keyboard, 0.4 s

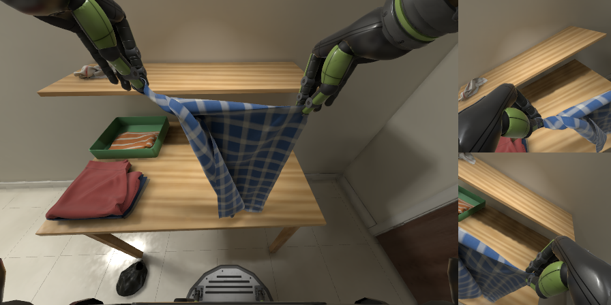R 137 138 256, -18 98 4, -1 -4 100, 0, tips 16 34 124, 22 47 124, 4 46 125, -12 47 122, -28 49 109. L -145 96 257, 23 97 3, 0 3 -100, 0, tips 15 -41 125, 17 -51 126, 4 -46 125, -13 -47 122, -27 -49 110. Base. Head 0 46. Camera 605, 0 72 70, 100 0 0

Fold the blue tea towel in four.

R> r2 s1 L> r2 s2
